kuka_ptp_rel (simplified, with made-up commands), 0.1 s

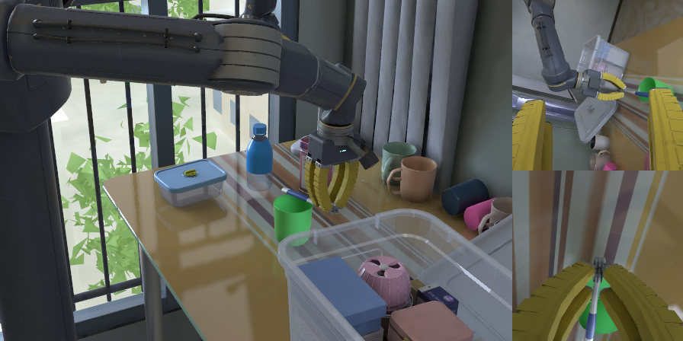R joints 88 -3 -117 69 122 -79 142, 609 85 119, -3 -3 -100, -77 -63 5, 8. L joints 111 19 142 107 20 139 61, 457 351 312, 23 -96 -19, -50 6 -87, 101. Camera 622 -1170 809, -11 89 -44, 99 13 1

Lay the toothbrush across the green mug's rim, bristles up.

R: PTP_REL {A1 -0.11, A2 -0.13, A3 -0.06, A4 0.43, A5 0.47, A6 -0.41, A7 -0.05}
R: GRIP(6.2)
L: GRIP(100.6)
